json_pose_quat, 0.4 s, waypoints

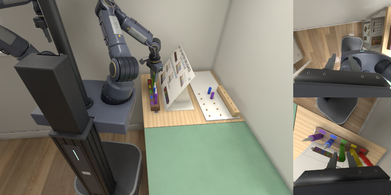R 321 -311 155, -1 1 -100, 74 68 0, 31. L 236 236 422, 0 0 -100, 0 -100 0, 40. Base. Camera -591 -410 806, 73 12 -67, 15 -99 -2
{"right": {"position": [0.321, -0.311, 0.155], "rotation": [0.006, -0.402, -0.916, -0.003], "gripper": 0.031}, "left": {"position": [0.236, 0.236, 0.422], "rotation": [0.002, 1.000, 0.000, -0.002], "gripper": 0.040}, "base": [0.000, 0.000, 0.000]}

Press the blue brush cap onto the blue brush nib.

{"right": {"position": [0.322, -0.313, 0.193], "rotation": [0.005, -0.400, -0.917, -0.002]}, "left": {"rotation": [0.002, 1.000, 0.000, -0.001]}}
